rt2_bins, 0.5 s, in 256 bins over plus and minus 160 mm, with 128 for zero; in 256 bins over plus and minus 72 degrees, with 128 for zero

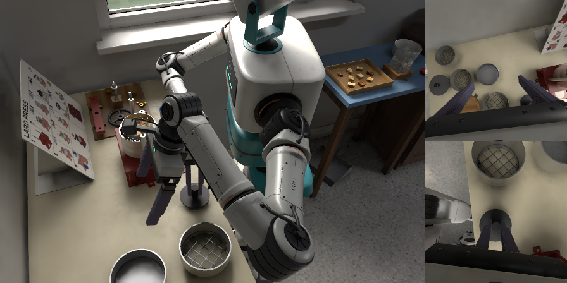R 248 104 35, 0 28 -96, 100 0 0, 24. L 369 309 312, 34 7 -94, 21 -98 0, 128. Base. Camera 284 798 997, -8 -69 -72, -100 8 4

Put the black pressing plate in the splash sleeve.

0 135 89 206 125 128 102 234 128 128 128 128 128 128 0 128 128 128
